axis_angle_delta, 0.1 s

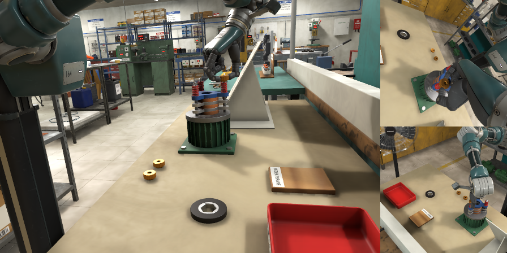R 530 -59 171, 0 0 -100, -85 -53 0, 12, tips 17 28 107, 18 65 108, 6 45 63, -10 43 56, -22 41 51. Base. Camera 484 -772 264, -6 96 -28, 100 5 -7

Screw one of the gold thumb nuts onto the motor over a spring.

position: 0.1 -0.1 0.0; rotation: 0.00 0.00 -1.00 27.3; gripper: 0.0; thumb: 0.0 0.3 -0.2; index: 0.1 -0.6 -0.3; middle: 0.0 0.0 0.0; ring: 0.0 0.0 0.0; little: 0.0 0.0 0.0
base: 0.0 0.0 0.0
